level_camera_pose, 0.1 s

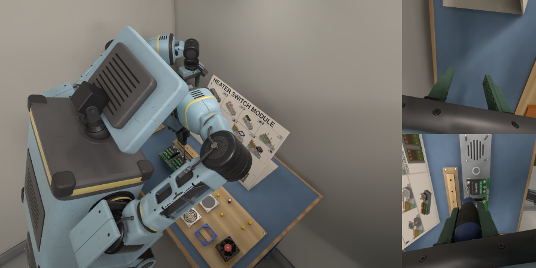R -37 774 640, 0 100 1, -64 1 -77, 29. L -16 847 1014, 1 100 0, -85 1 -52, 51. Base. Camera 973, 3 76 64, 100 -4 0
R491694410500600501436501423029 L496712504501600500415501448051 B500500500

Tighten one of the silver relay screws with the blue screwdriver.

R491693410500600501435501424000
